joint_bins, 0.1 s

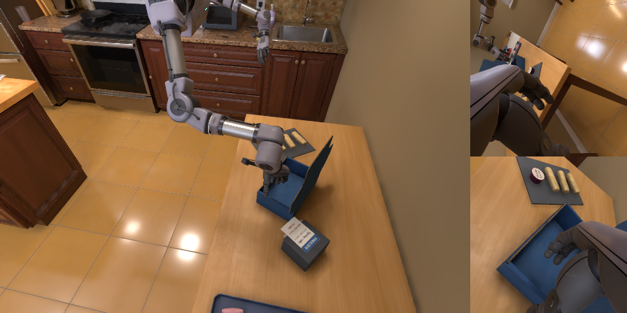R joints 11 38 75 61 -80 -85, 439 -501 140, 3 -22 -97, 32 93 -20, 71, tips 15 3 124, 24 89 125, 5 88 125, -11 40 66, -27 38 59. L joints -21 68 96 114 -66 -124, 332 461 203, 35 -14 -93, 25 97 -5, 61, tips 15 -9 124, 24 -85 126, 5 -85 125, -11 -40 66, -27 -38 60. Torso joints 746. Base. Camera 399 -1071 858, -12 70 -71, 99 17 0

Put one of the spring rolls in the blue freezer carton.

128 128 128 128 128 128 186 128 128 128 128 128 128 128 128 128 128 128 128 128 128 128 128 128 128 128 128 128 162 128 128 128 128 128 128 128 128 128 128 128 128 128 128 128 128 128 121 124
